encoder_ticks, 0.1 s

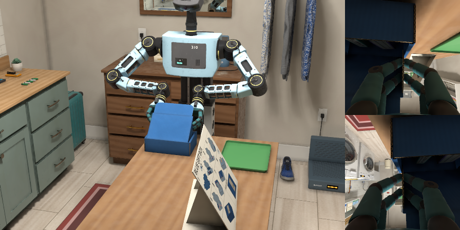R joints 40 43 -85 128 -17 -84 1, 457 -104 978, 87 0 -50, 3 100 4, 0, tips 19 -5 130, 19 7 130, -19 7 131, -19 -5 131. L joints 55 41 -100 128 -11 -89 11, 456 102 979, 86 2 -50, -5 100 -4, 0, tips 19 7 129, 19 -5 130, -19 -5 130, -19 7 130. Torso joints 788. Base. Camera 2502 574 1842, -90 -25 -36, -27 96 -1
2500,2542,1082,3508,1856,1093,2058,0,19,-5,130,19,7,130,-19,7,131,-19,-5,131,2677,2519,914,3504,1923,1039,2176,0,19,7,129,19,-5,130,-19,-5,130,-19,7,130,788,0,0,2048

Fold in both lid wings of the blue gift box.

2500,2542,1083,3508,1860,1093,2057,0,20,-5,130,19,8,130,-19,6,131,-19,-6,131,2677,2517,915,3503,1925,1037,2175,0,19,-21,109,19,36,92,-19,36,91,-19,-34,93,788,0,0,2048
